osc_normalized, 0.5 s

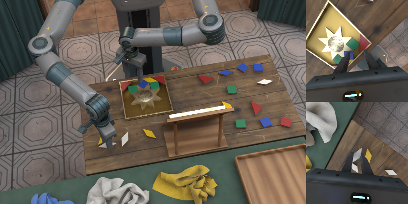R 745 -257 54, 1 -1 -100, -91 -41 -1, 28. L 421 -97 49, 1 0 -100, -63 -77 0, 57. Base. Camera 1609 -151 1471, -59 7 -81, 18 98 -5

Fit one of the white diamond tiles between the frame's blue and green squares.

[-0.464, 0.230, 0.051, 0.000, 0.008, 0.129, 0.62, 0.030, 0.743, 0.041, 0.004, -0.001, 0.464, 0.11, 0.000, 0.000, 0.000]
